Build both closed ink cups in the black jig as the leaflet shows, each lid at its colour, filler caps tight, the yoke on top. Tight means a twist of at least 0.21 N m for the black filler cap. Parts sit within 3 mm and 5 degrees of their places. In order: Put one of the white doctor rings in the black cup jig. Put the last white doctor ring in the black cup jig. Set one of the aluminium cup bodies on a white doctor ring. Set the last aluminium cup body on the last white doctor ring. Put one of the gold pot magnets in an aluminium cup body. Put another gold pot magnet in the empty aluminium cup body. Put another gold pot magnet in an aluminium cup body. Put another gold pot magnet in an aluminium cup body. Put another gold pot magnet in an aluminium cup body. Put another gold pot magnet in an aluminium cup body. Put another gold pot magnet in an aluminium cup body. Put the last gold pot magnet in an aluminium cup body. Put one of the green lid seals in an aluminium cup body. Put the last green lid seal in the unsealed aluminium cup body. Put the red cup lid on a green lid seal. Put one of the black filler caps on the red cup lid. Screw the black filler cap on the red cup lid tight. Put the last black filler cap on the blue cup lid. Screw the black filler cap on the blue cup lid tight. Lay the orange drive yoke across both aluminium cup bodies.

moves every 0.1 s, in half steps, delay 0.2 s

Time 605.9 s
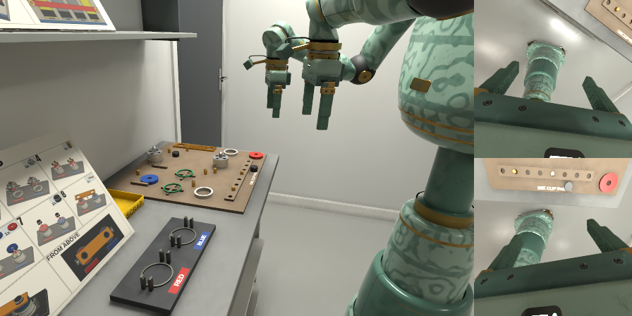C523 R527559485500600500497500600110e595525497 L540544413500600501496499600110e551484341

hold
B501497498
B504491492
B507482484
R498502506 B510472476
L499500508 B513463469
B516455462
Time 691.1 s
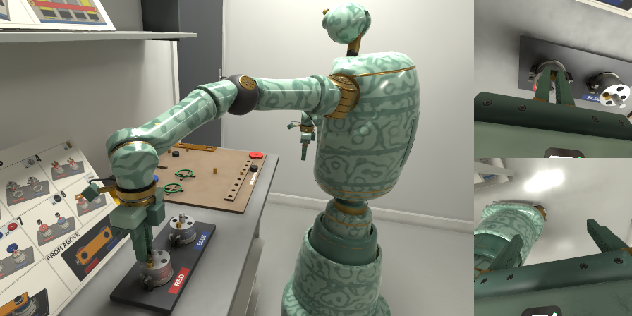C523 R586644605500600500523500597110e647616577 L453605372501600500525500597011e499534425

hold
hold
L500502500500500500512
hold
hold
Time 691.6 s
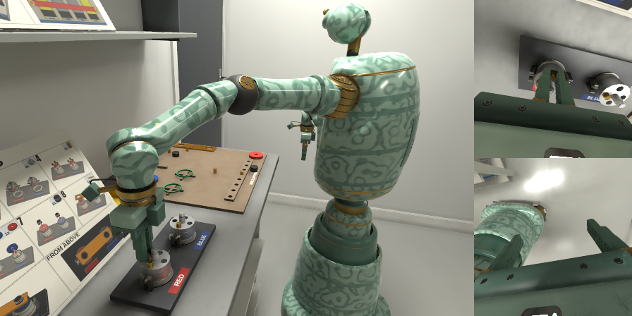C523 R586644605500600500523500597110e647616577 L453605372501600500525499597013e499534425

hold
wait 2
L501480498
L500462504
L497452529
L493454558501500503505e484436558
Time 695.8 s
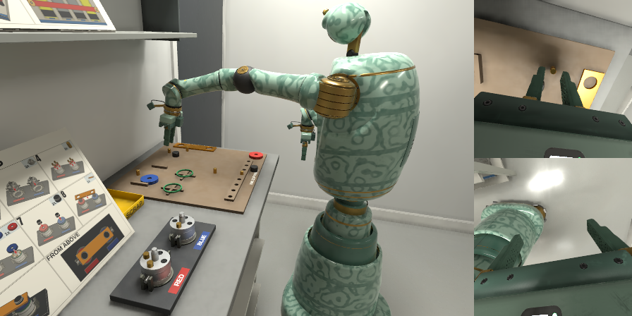C523 R586644605500600500523500597110e647616577 L431608541483599504526500597028e506538514

L500514500
L499526502
L499530502
L499524502
L500514500
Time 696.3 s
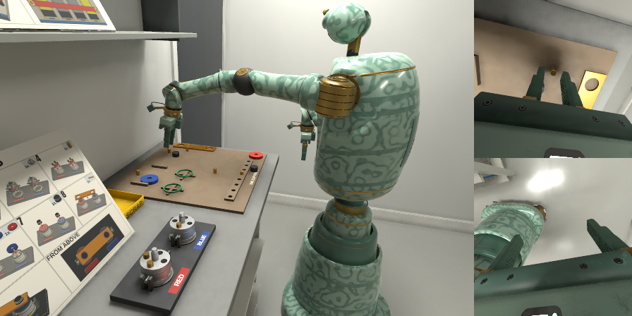C523 R586644605500600500523500597110e647616577 L431611541483599504526500597028e506540513

L500506500
hold
hold
L501498498500500500472
hold
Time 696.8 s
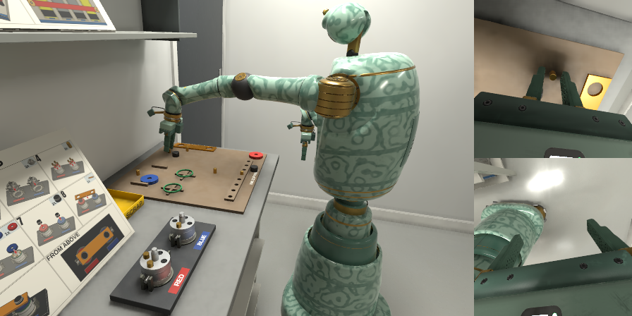C523 R586644605500600500523500597110e647616577 L431615541483599504526500597028e505543512

hold
hold
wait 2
L500480500
L501460498
L505438487
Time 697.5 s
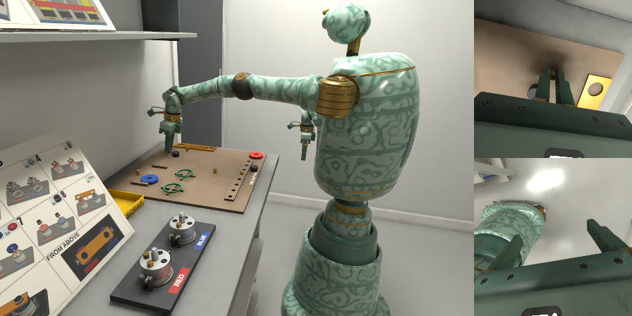C523 R586644605500600500523500597110e647616577 L431615541483599504526500597010e505543512

L510428472
L514430441
L519446413500500500500
L525464395e526430506
L527478390
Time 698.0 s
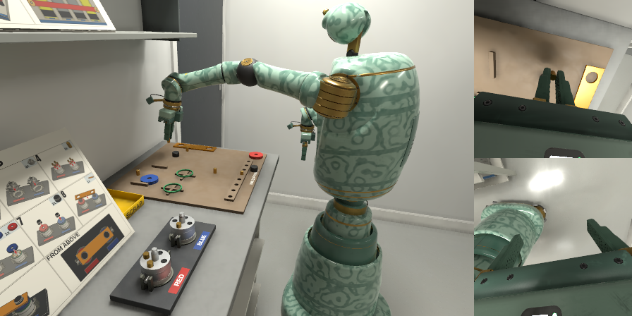C523 R586644605500600500523500597110e647616577 L432601535483598505526500597010e510530517

L528490386
L528496386
L527496385
L526496387
L526498387e482474466
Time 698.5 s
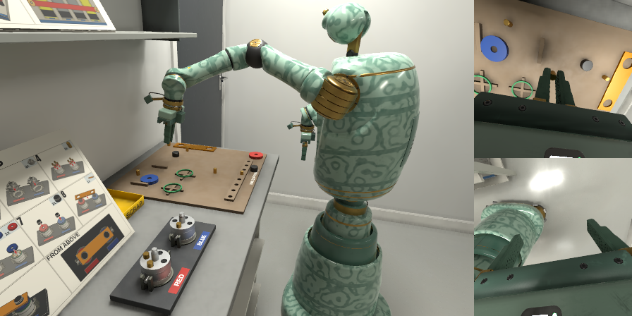C523 R586644605500600500523500597110e647616577 L438595507483598505526499597010e515516517

L526498387e481472462
L527498385
L528496388
L528496388
L527496390
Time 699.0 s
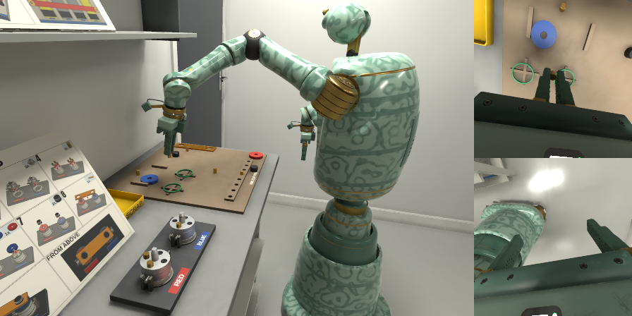C523 R586644605500600500523500597110e647616577 L444595481483598505526499597010e510509508

L528498388
L526498387e471488434
L525496389e473488426
L525496389
L527496390
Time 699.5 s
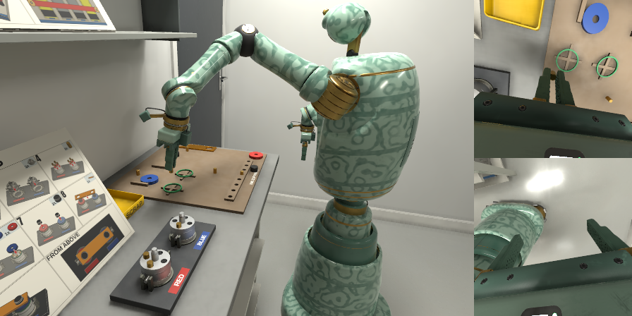C523 R586644605500600500523500597110e647616577 L451594449483598505526499596010e503506494

L527496390
L527498390501498498500
L526500392
L523512403498500499500
L518524421
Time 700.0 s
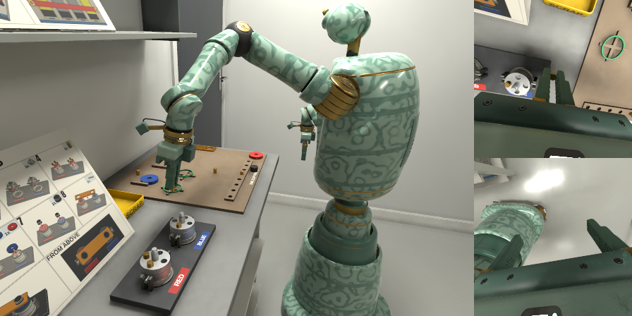C523 R586644605500600500523500597110e647616577 L457593421483598506526499597010e497505473

L510534454
L504534484
L500526500e496510494
L501514503
L500504500
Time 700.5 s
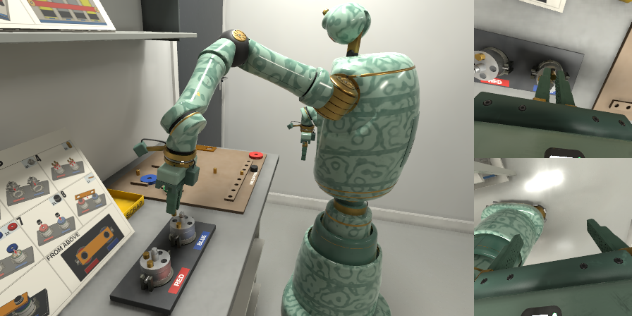C523 R586644605500600500523500597110e647616577 L461599404484599505526499597010e494511460

hold
L500500500
hold
hold
L502500501
L502502501
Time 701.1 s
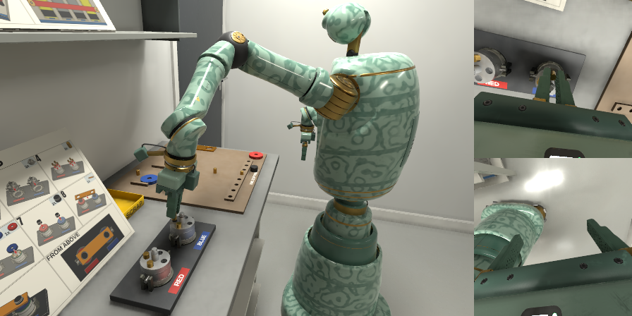C523 R586644605500600500523500597110e647616577 L461601404484599505526500597010e494511459

L502504501
L502504501
L500508500
L500510500
L501512498
L503510499
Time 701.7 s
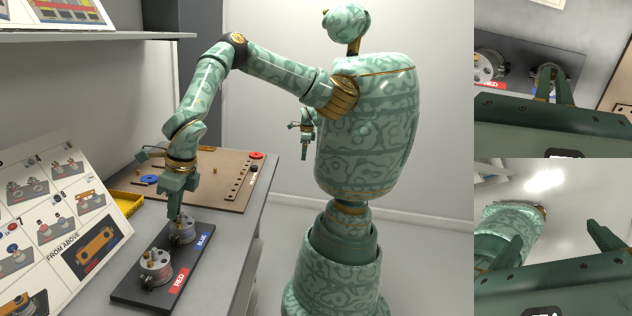C523 R586644605500600500523500597110e647616577 L461603404484599505526499597010e494512459

L500508500
L500504500
hold
hold
L500502500500500500513
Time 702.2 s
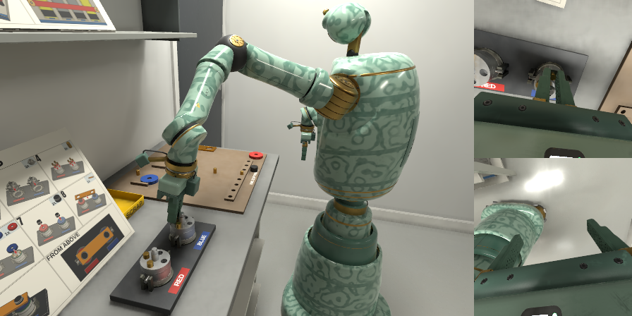C523 R586644605500600500523500597110e647616577 L461605404484599505526500597010e493514459

hold
hold
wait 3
L500482500
L498464504
L488452523
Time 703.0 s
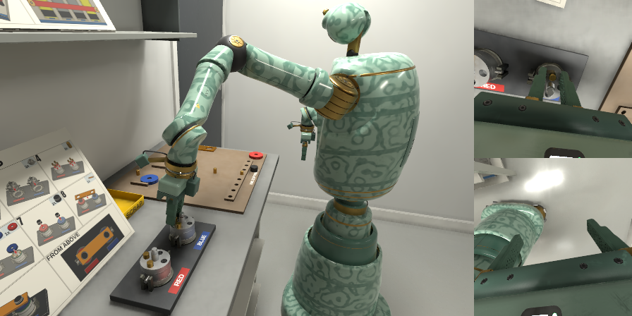C523 R586644605500600500523500597110e647616577 L461605404484599505526500597023e493514459

L475454550500500500505
L459470576
L449488591
L444498598e505504561
L445500600502500501500e508502558
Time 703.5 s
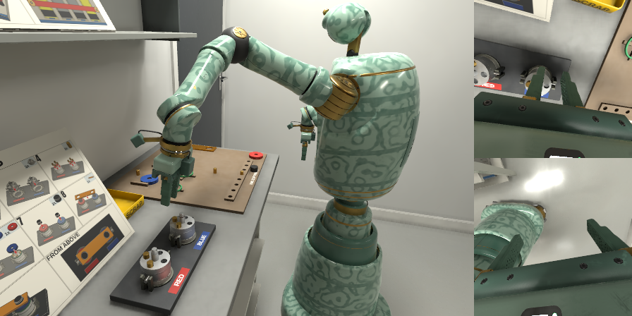C523 R586644605500600500523500597110e647616577 L456596414484599505526500597028e495509468

L444498602
L445498600
L445500600
L443498600
L443500600
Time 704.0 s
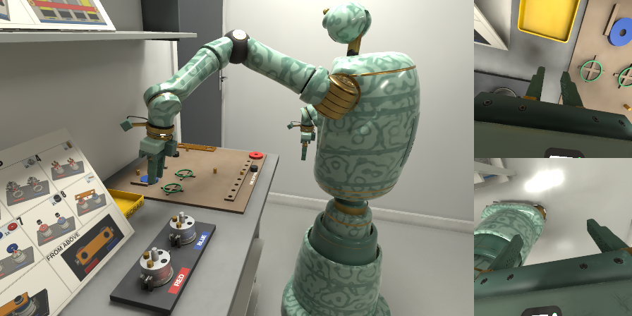C523 R586644605500600500523500597110e647616576 L442596440484599505526499597028e497511483

L445500600
L445500600e500524522
L445502600
L444512596
L448524593499500502500
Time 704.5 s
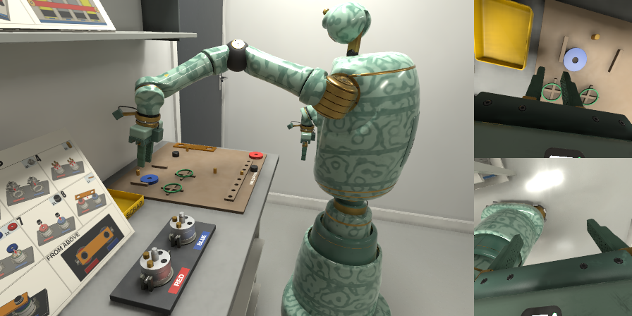C523 R586644605500600500523500597110e647616576 L427596466484599505526499597028e498518493

L459540572
L474550547
L486548522
L495536507
L498518499
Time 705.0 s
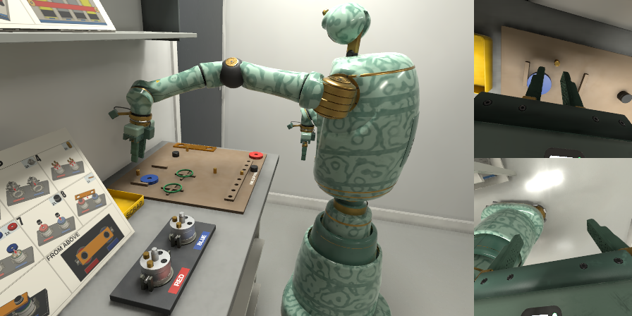C523 R586644605500600500523500597110e647616577 L416604487484599504525500597028e495531493

hold
L501500498
hold
L500502500
L499512502
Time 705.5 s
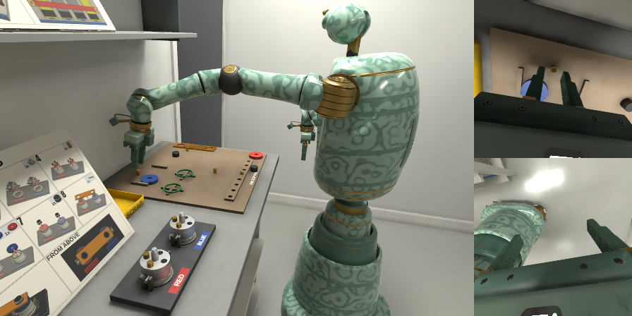C523 R586644605500600500523500597110e647616577 L415609488483598504526500597028e494535493

L501524503
L502528501
L500522500
L500514500
L500506500
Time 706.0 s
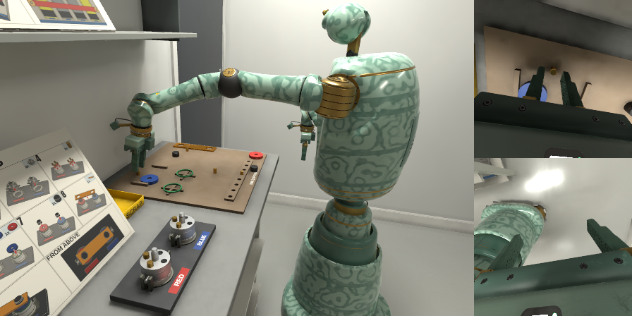C523 R586644605500600500523500597110e647616577 L415613488483598504525500597028e494538493

hold
hold
L500500500500500500472
hold
hold
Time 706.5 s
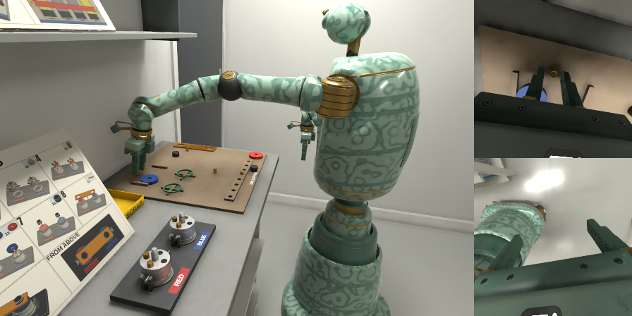C523 R586644605500600500523500597110e647616577 L415615488483598504526500597028e493540492

hold
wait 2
L503480499
L503460497e503466503
L508440486
L514432467
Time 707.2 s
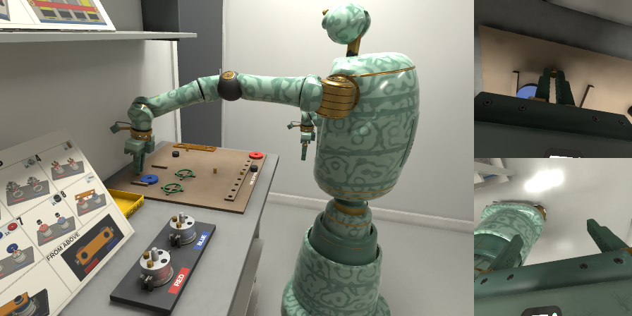C523 R586644605500600500523500597110e647616577 L415614488483598504526500597011e494539492

L526436439
L535448417
L541466402
L543480397e504454476
L544488395
